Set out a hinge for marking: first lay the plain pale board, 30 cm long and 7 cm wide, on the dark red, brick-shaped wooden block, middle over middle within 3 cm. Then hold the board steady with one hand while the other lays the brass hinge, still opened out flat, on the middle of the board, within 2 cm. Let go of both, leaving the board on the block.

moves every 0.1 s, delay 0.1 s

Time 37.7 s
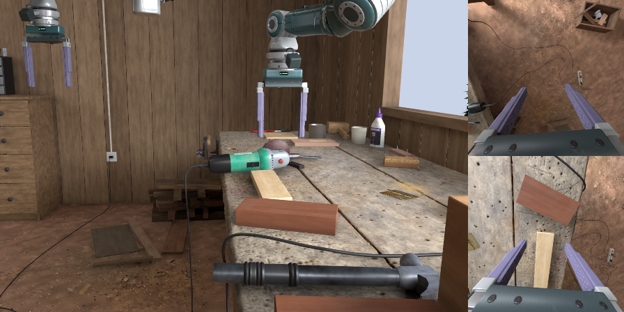C511 R526533473500600500400500495080e554468425 L383506509500600500400500495080e370445455

hold
R500503504501500500500
R499508510504500500500
R498517522508500501500
R498526533513500501500
R498534543516500501500
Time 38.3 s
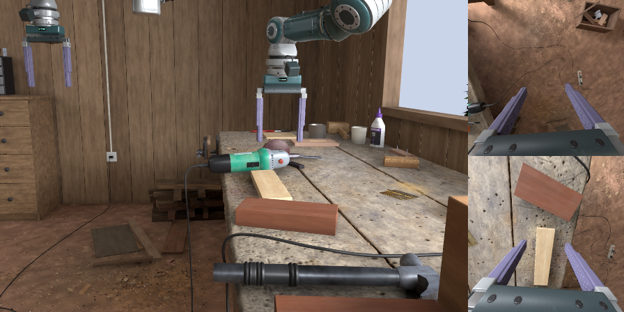C511 R526538480499600509400500495080e551471425 L383506510500600500400500495080e370445455

R498538548519500501500
R497538549519500501500
R497536548519500501500
R497529539516500500500
R499521529512500500500
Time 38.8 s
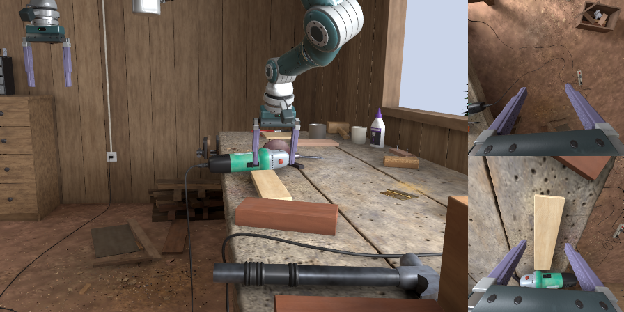C511 R525556502498593536400500495080e540478431 L383506510500600500400500495080e370445455

R499512517507500500500
hold
hold
hold
hold
R500505501
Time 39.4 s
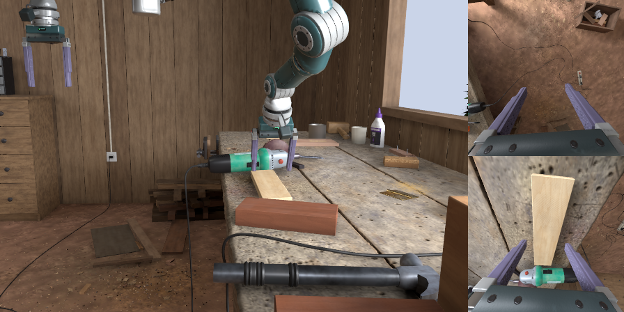C511 R524559506498591542400500495080e537479433 L383506509500600500400500495080e370445455

R500510502
R500519503
R500523504
R500524502
R499520501
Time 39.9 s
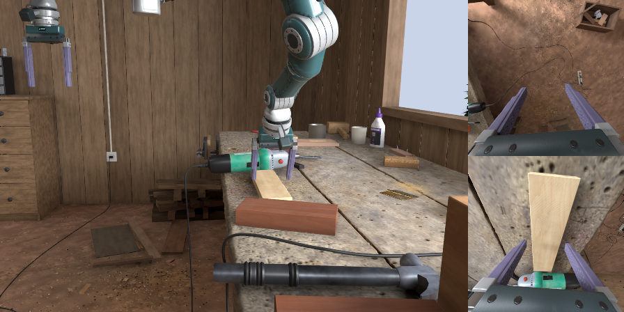C511 R524567507498591542400500495080e532480438 L383506510500600500400500495080e370445455

R500516500
R500513500
hold
R500503500
hold
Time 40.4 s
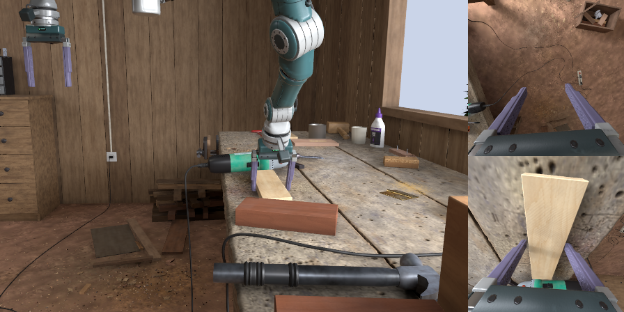C511 R524572507498591542400500495080e528480441 L383506509500600500400500495080e370445455

R500500500500500500460
R500500500500500500460
R500500500500500500460
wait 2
R500500500500500500460
R500500500500500500490
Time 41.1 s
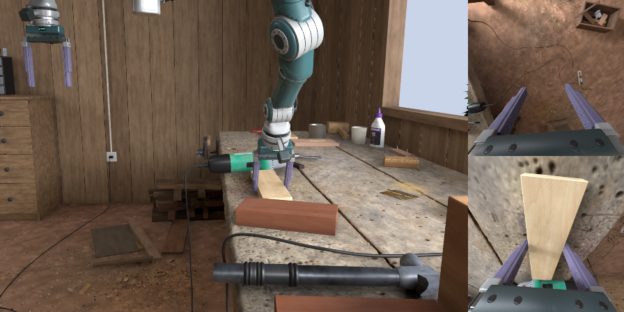C511 R524572507498591542400500495070e528480441 L383506509500600500400500495080e370445455

R500500500500500500490
R500500500500500500490
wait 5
R500493500
R501484499
R502471495501496500500
R503464488501492500500
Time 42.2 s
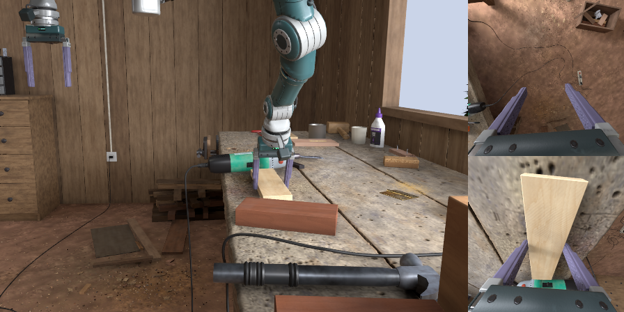C511 R524570507498591542400500495070e530480439 L383506509500600500400500495080e370445455

R505468477501486500500
R506477470500482501500
R506485465500479501500
R506489465500478501500
R506492465500478500500
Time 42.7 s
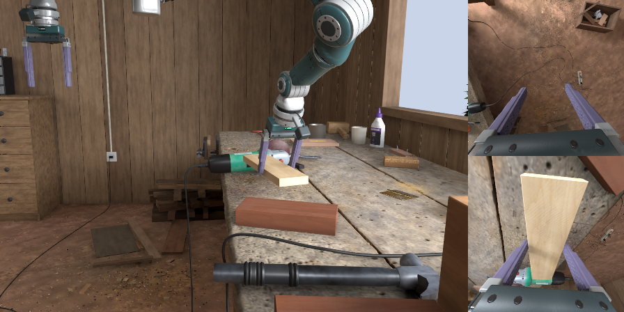C511 R527557496488591540404500472070e547474426 L383506509500600500400500495080e370445455

R507493465500479500500
R507495465500480500500
R507497464500479500500
R508498464500479500500
R508499464500479500500
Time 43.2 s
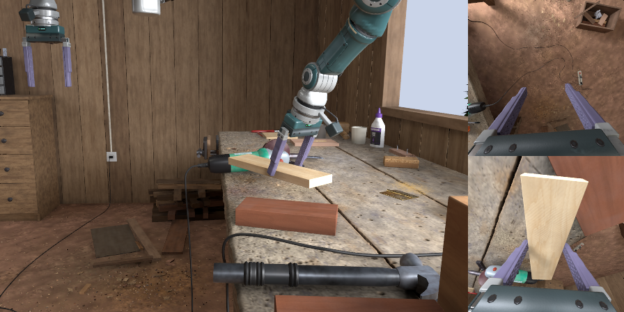C511 R530554477473591533422500437070e562458422 L383506509500600500400500495080e370445455

R508500463500479500500
R509501464500479500500
R509502463500479500500
R509502464500479500500
R507503464500479500500
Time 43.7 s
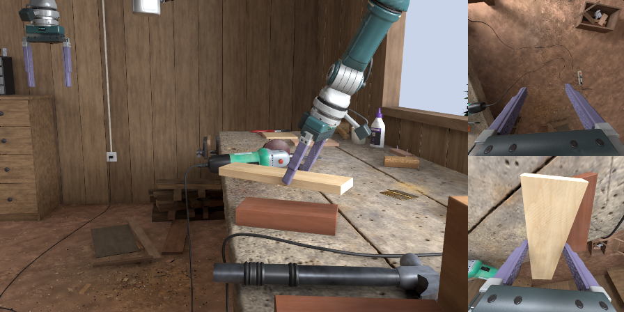C511 R534555459464591522448500414070e566451422 L383506510500600500400500495080e370445455

R506502468501481500500
R505502475501485501500
R504501483500490501500
R502501492
hold
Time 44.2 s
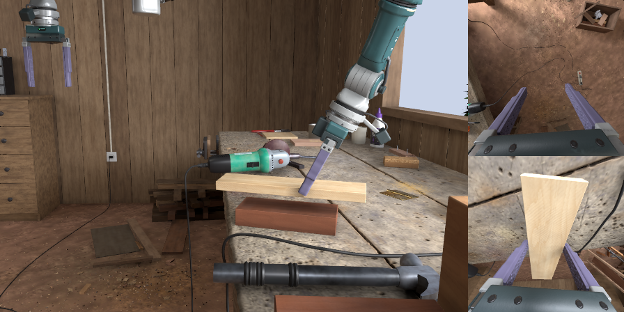C511 R536556447459590513470500405070e566451418 L383506509500600500400500495080e370445455

hold
hold
hold
R498503501
R497508501
R497514501
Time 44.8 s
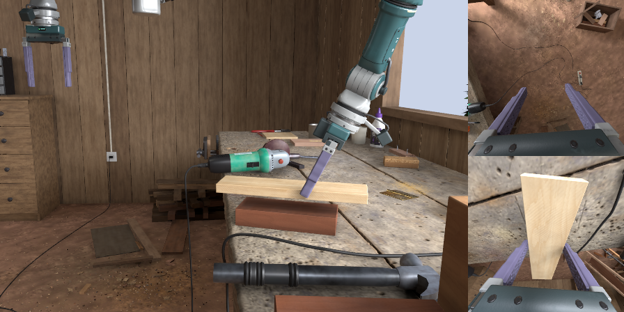C511 R536557447459590512471500404070e565452417 L383506510500600500400500495080e370445455

R498518500
R498516501
R498512500500499500510
R500506500
hold
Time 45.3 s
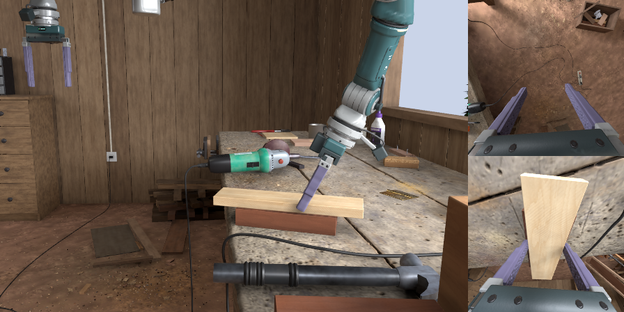C511 R535564447459590511472499404070e561459416 L383506510500600500400500495080e370445455

hold
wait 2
R501492500 L507500497500498499500
R502483501501500499500 L515501493499495497500
R509471507502498496500 L529502487498491494500
R517463512503496492500 L539503482497487492500
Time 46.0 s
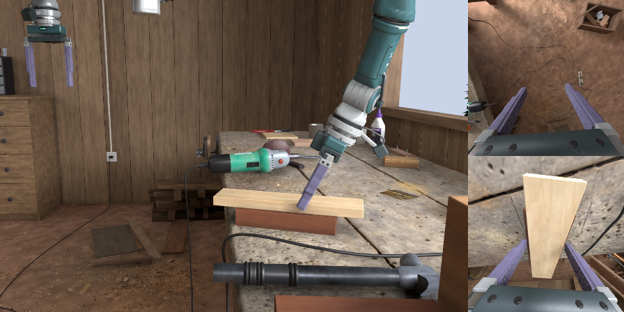C511 R536560447460591512473500404080e564453417 L386506508502600499400502491080e370446455

R527458521505493488500 L549503478496484490500
R533458525505490485500 L553504476495483490500
R536459528506489483500 L555504475493483489500
R537460529505489483500 L555503475493482489500
R537462529505489483500 L555503475492482489500
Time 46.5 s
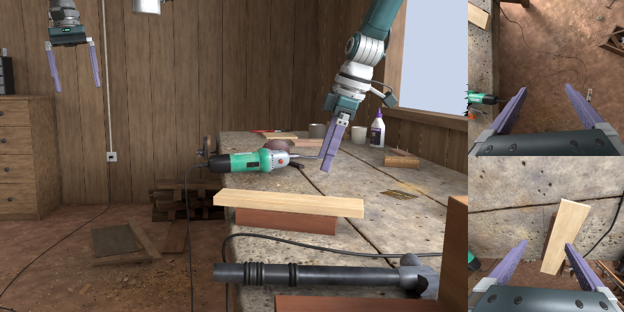C511 R550541458480597515488513402080e571430428 L410508497519598495408516465080e371452452

R539464531504489482500 L556503475492482490500
R540468530503489482500 L555503475491483490500
R542472531503489482500e498484503 L555503475491483490500e512515499
R544477532502489482500e499494502 L554503475490484490500
R545481534501489481500 L555503475490484490500
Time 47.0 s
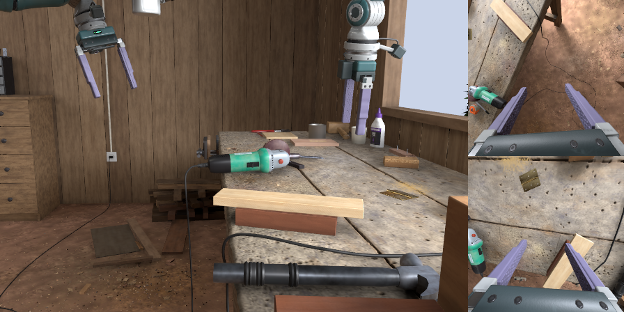C511 R567526471503598519509518402080e570419432 L434509486535593490423522440080e375459452

R545485535501489481500 L554502475489484491500
R546488536501489481500 L555502475488484491500
R548492537500490481500 L554502475488484491500
R550495537499490481500 L555502475487485491500
R548500534499491482500 L554502475487485491500
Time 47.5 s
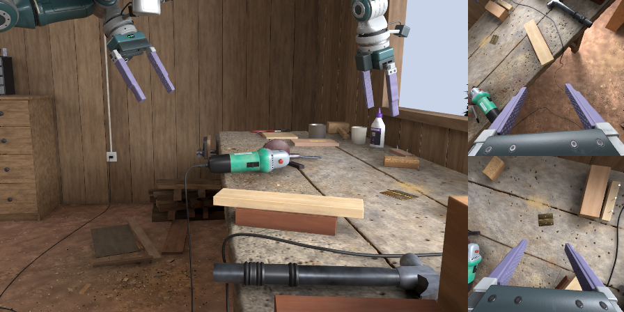C511 R591518489531592523534512407080e570435429 L463510473553584485448518417080e387470450

R543502533498491483500 L554502476486486491500
R532503526498493486500 L550502477487487492500
R521502519499495490500 L546502479488488493500
R511501510 L535501484491491495500
L525500489493494496500
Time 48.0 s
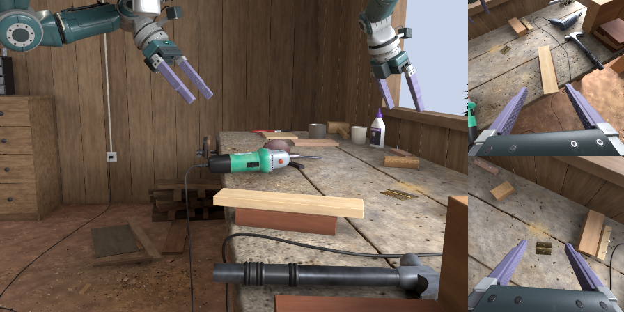C511 R608519501547585524545500411080e564451437 L487511462567572481469504405080e400478445

L513500495
hold
hold
L499500500500500500500
hold
R500501500 L500501500
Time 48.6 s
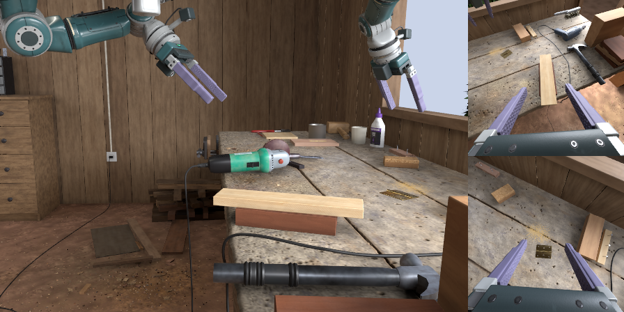C511 R608519502548584525546500411080e564451437 L491511460569570480472500404080e403478444

R500505500e500505501 L500505500e498505502
R500512500e500511501 L500512500e498511502
R500519500e500518501 L499519500e498518501
R500524500e499523501 L500524500e500522499
R500528500e498526502 L500528500e500524498
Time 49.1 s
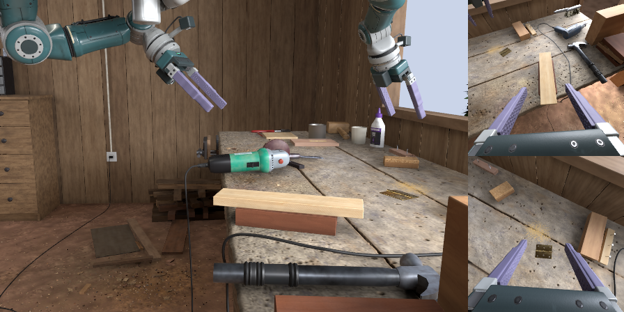C511 R608525502548584525546500411080e563457437 L491518460569570480472500404080e402484444

R499527500e499525501 L500526500e500524499
R500524500e500524501 L500524500e500523500
R500522500e500523500 L500522500e500523500
R500523500e500523500 L500523501e500523500
R500523500e500523500 L500522500e500523500
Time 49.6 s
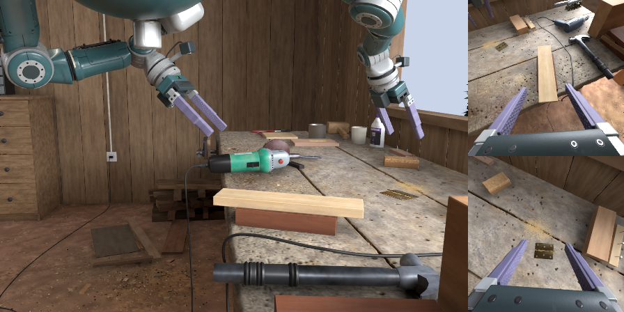C511 R608536502548584525546500411080e563466437 L491529460569570480472500404080e402493444

R500523500e500523500 L500522500e500523500
R500522500e500523500 L500523500e500523500
R500523500e500523500 L500524500e500523500
R500523500e500523500 L500523500e500523500
R500522500e500522500 L500522500e500523500
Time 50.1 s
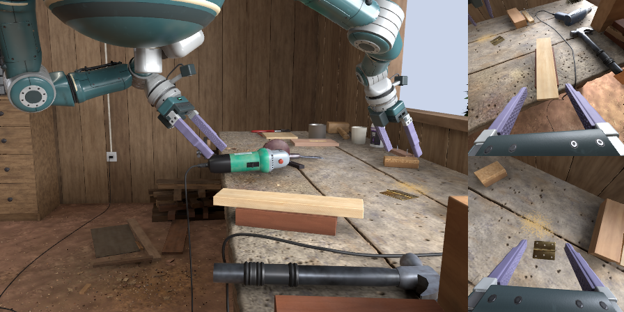C511 R608549502548584525546500411080e563480437 L491541460569570480472500404080e402507444

R500522500e500522500 L500522500e500523500
R500522500e500522500 L500522500e500523500
R500523500e500523500 L500523500e499523500
R500522500e500522500 L500521500e499523501
R500518500e502520499 L500518500e499522502
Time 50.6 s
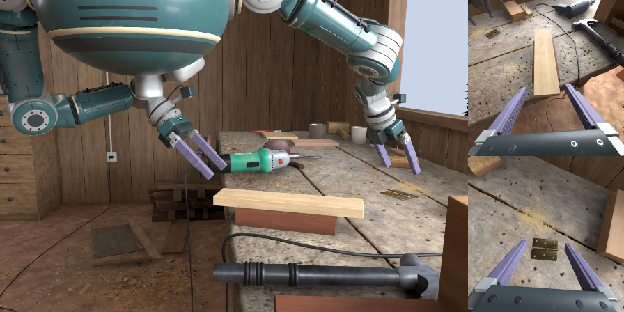C511 R608558502548584525546500411080e563488437 L491551460569570480472500404080e402515444

R500511500e502514499 L500511500e500517502
hold
hold
hold
hold
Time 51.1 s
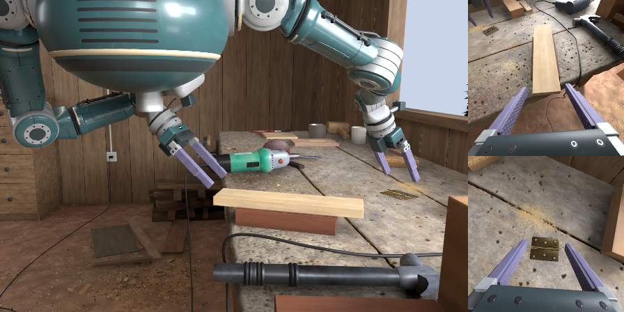C511 R608562502548584525546500411080e564494437 L491555460569570480472500404080e402522445

R500501500 L500501500
R500501500
R500505500 L504505499
R500510500 L508510498
R500518500 L513515496
R500524500 L516517495
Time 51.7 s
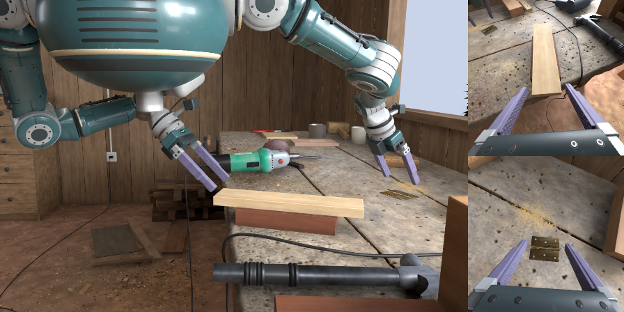C511 R608566502548584525546500411080e562496438 L494558459569570480472500404080e405522444

R499524500 L516516495
R500518500 L514514496
R500510500 L509509498
L504505499
hold
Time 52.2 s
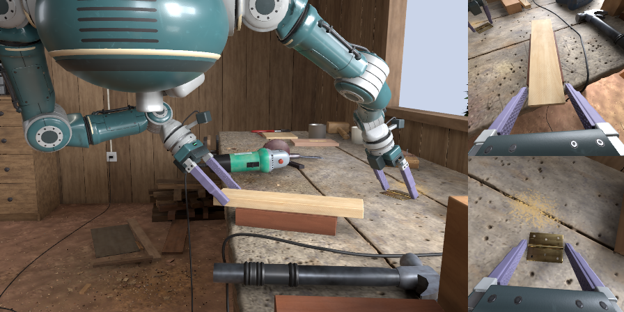C511 R608573502548584525546500411080e559500440 L500563457569570480472500404080e410523443

R500500500500500500460 L500500500500500500460
R500500500500500500460 L500500500500500500460
R500500500500500500460 L500500500500500500460
L500500500500500500460
R500500500500500500490 L500500500500500500490
R500500500500500500490 L500500500500500500490
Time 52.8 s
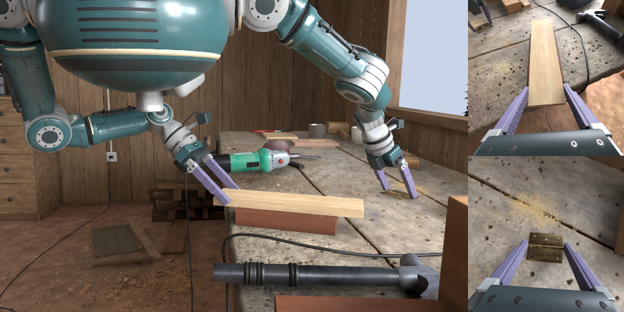C511 R608573502548584525546500411075e559500440 L500564457569570480472500404070e410524443

R500500500500500500490 L500500500500500500490
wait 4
R500492500
R499483499500501500500
R496471496500506500500
R492466491500512500500
R487466488500517500500 L500500500
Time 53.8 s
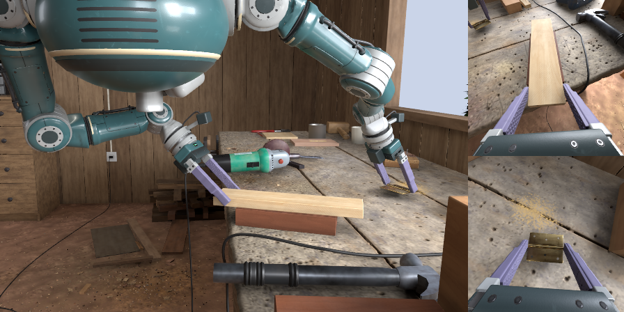C511 R607566501549584523542500409075e563495437 L500564457569570480472500404070e410524443

R485471485499521500500
R482478484499522500500
R481482484500522500500
R479487482500522500500
R478490482500523500500
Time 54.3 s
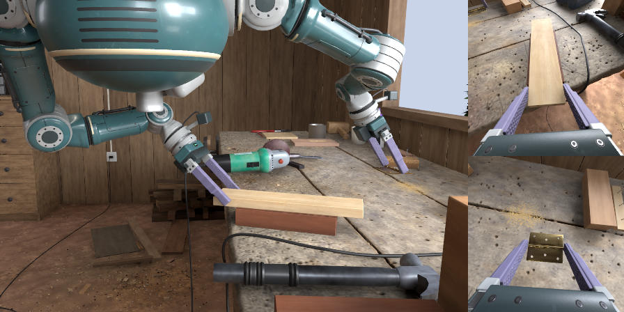C511 R599554494554584506510500400075e564492436 L500564457569570480472500404070e410523443

R476493481499523500500
R475495481500523500500
R474496481500522500500
R474497481500522500500
R473497481499522500500
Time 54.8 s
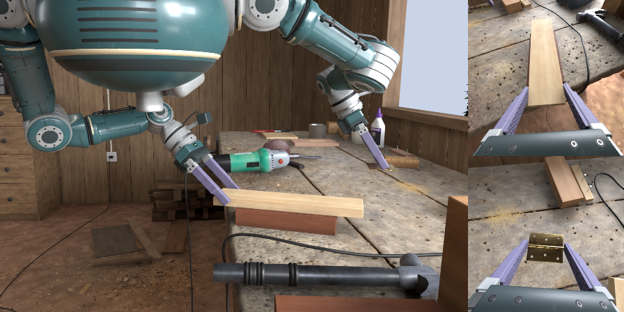C511 R589551486553584488476501403075e563495438 L500564457569570480472500404070e410523443

R473499481499522501500e495506507
R473499482500522501500e499497507
R473499481500522500500e504487507
R472499481500522500500e506482508
R472500480499522500500e506482507
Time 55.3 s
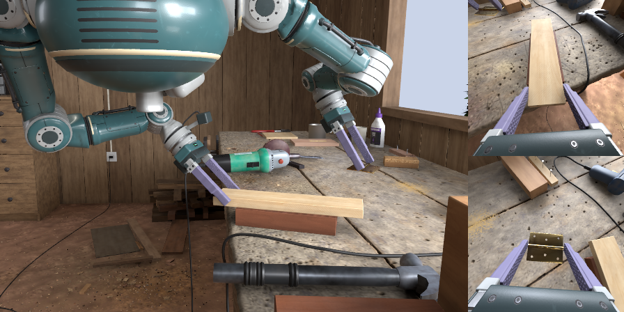C511 R576550477545584470443501418075e561496441 L500564457569570480472500404070e410523443

R472500480499523501500e504487506
R471500481500523501500e502491504
R470500481500523501500e501495502
R470500482500522500500e501496500
R470501482500522500500e502496499
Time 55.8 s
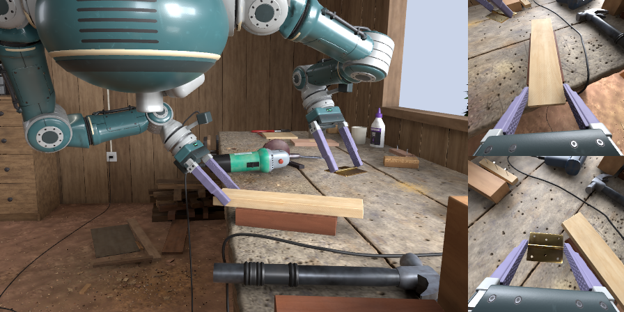C511 R560550467529584454415500447075e563490444 L500564457569570480472500404070e410523443

R471501483500522500500e503494499
R471501482500523501500e504492498
R470501482500522501500
R470501482500522501500
R469501483499522500500
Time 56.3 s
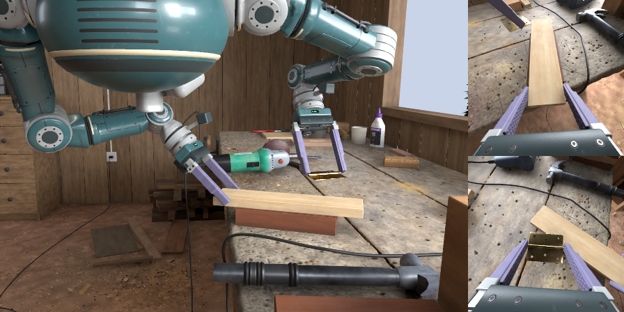C511 R548550460513584447403500477075e564487443 L500564457569570480472500404070e410524443

R470501484499523500500
R470501484499522500500
R472501484500521500500
R474501485500519500500
R480501489500515501500
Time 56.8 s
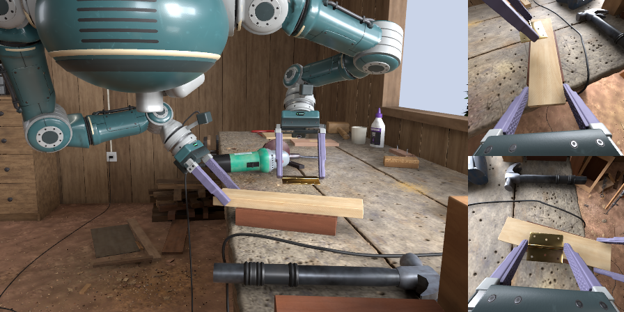C511 R533551452494584446401501512075e566486439 L500564457569570480472500404070e410524443

R486500493500511501500
R493500497
hold
R500500499
hold
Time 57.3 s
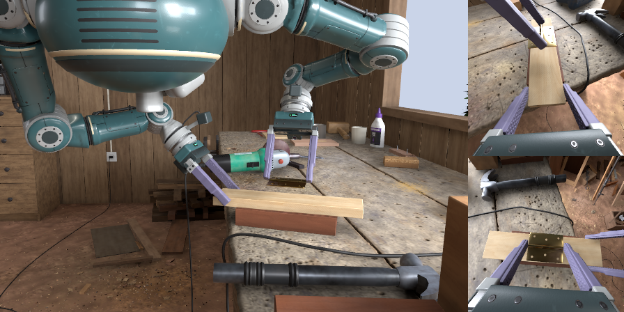C511 R527551448484584448404500528075e567484437 L500564457569570480472500404070e410524443

hold
hold
R500504500
R500508500
R500514500
R500517500
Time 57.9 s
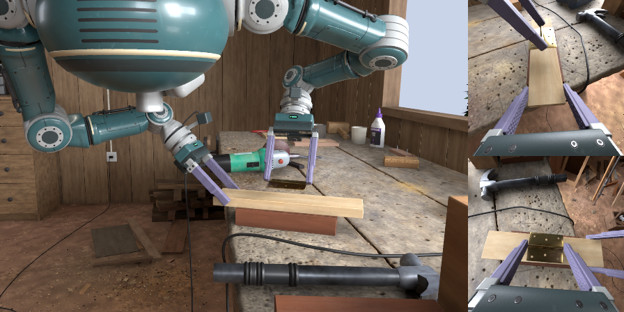C511 R527553448484584447404500528075e567486437 L500564457569570480472500404070e410524443

R499516500
R500512500500500500510
R500506500
hold
hold
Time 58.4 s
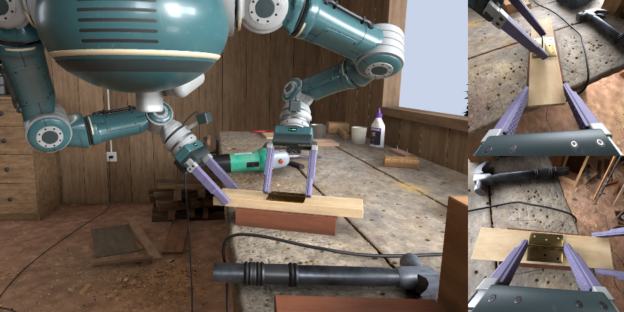C511 R527559448484583447404500528080e566488437 L500564457569570480472500404070e410524443

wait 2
R500495500
R501488501
R502478505
R502470509 L500500500500500499510
R503465512
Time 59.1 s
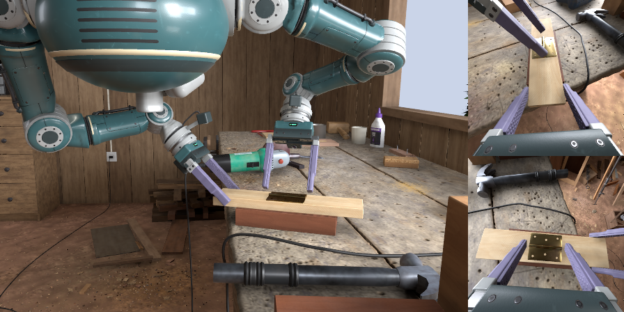C511 R527554449484584448404500528080e567485437 L500564457569570480472500404070e410524443

R503465512
R503472510
R502481507
R501490503
L499499500
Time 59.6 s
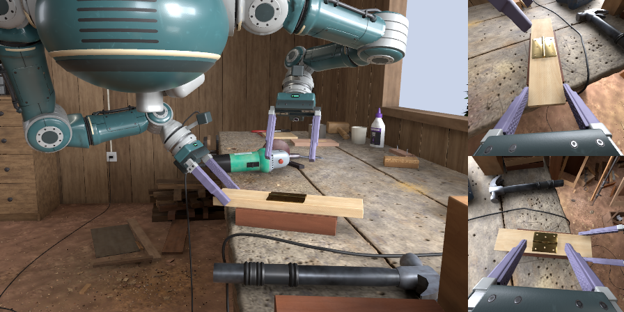C511 R529540454484584448404500528080e567482439 L500564457569570480472500404072e410524443

L495494501
L488488503
L479479507
L473473508
L475474507
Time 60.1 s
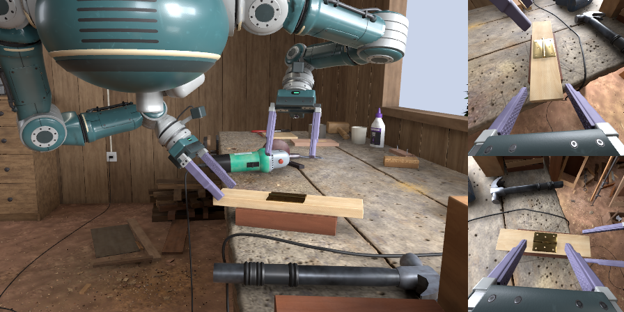C511 R529540454484584447404500528080e567482439 L495559459569569480472500404080e406523443

L481481505
L490490503
hold
hold
hold
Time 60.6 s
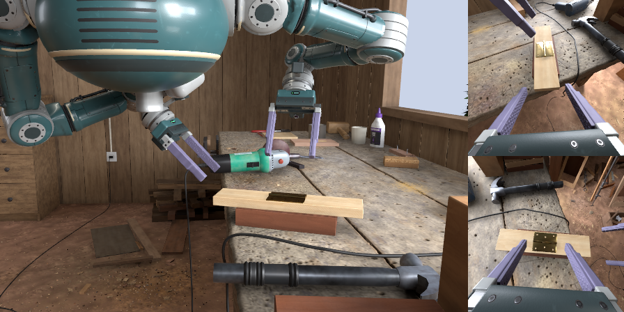C511 R529540454484584447404500528080e567482439 L488551461569569480472500404080e399521445

hold
hold
hold
hold
hold
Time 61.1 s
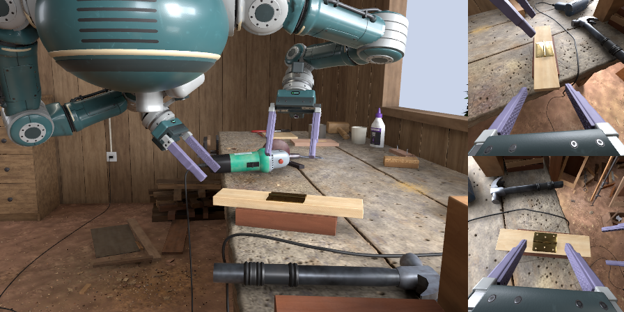C511 R529540454484584447404500528080e567482439 L488551461569569480472500404080e399521445

hold
hold
hold
hold
hold
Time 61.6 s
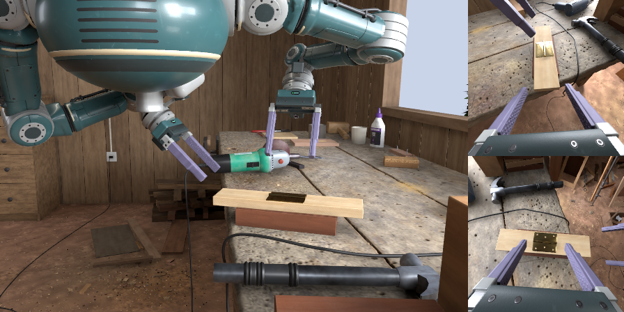C511 R529540454484584447404500528080e567482439 L488551461569569480472500404080e399521445

done
